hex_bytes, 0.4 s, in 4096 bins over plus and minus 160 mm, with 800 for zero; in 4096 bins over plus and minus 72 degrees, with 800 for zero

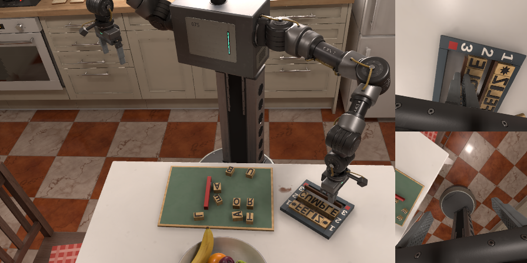R -407 807 1383, 0 100 0, -66 0 75, 110. L 357 1192 927, 0 100 0, -69 0 -72, 5. Camera 1999, -7 66 74, 99 10 0

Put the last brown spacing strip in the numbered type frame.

8008008008008008000007F985B8B5800800800FDF
